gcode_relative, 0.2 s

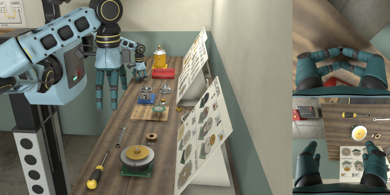R 360 -362 352, 0 0 -100, 0 100 0, 112, tips 19 -66 131, 19 66 131, -19 66 131, -19 -66 131. L 265 679 -4, -1 0 -100, -61 79 0, 3, tips 19 10 108, 19 -10 108, -19 -6 108, -19 7 108. Base. Camera 541 -1017 644, -13 90 -41, 99 13 -3

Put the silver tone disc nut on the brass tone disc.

T2 G91 G1 X0.6 Y-0.3 Z4.8 A0.0 B0.0 C0.0 S0.0
T2 M100 (thumb) 0.0 -1.2 -0.6
